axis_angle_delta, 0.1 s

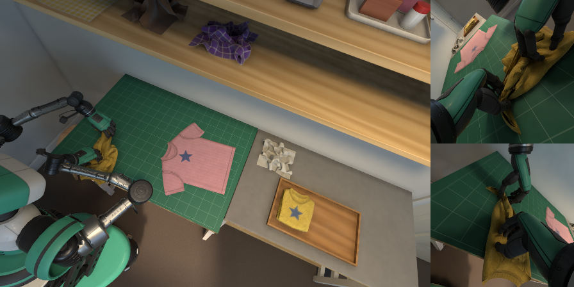R 436 1 17, 1 0 -100, 100 -5 1, 20, tips 15 30 124, 21 65 125, 4 67 125, -12 61 122, -27 63 109. L 584 29 16, -1 -1 -100, 7 100 -1, 20, tips 17 -24 125, 21 -59 124, 4 -61 124, -12 -57 122, -28 -58 109. Base. Camera 249 -604 1007, 48 10 -87, 40 -91 12

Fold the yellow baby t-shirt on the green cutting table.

right position: -0.4 -0.8 -0.2; rotation: -0.12 0.08 -0.99 3.5; gripper: 2.2; thumb: 0.0 -0.2 0.1; index: 0.0 0.0 0.0; middle: 0.0 0.0 0.0; ring: 0.0 -0.1 0.0; little: 0.0 0.1 0.0
left position: -0.2 -1.9 -0.2; rotation: 0.00 0.01 -1.00 3.5; gripper: 0.9; thumb: -0.2 -0.7 -0.1; index: 0.0 -0.2 0.1; middle: 0.0 -0.3 0.2; ring: 0.0 0.0 0.0; little: 0.0 -0.1 0.0
